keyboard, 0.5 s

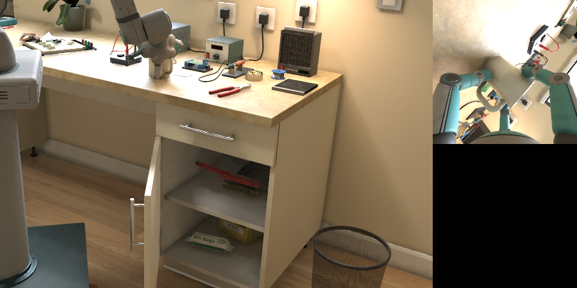R -177 442 1843, -5 57 82, -3 -82 57, 80, tips 0 -44 177, 45 25 179, -46 26 179. Camera 1267, 2 37 93, 100 -5 0

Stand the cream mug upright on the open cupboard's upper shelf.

> r10 s1 x20 thumb 0 5 -1 index -6 -1 -3 middle 5 -1 -2
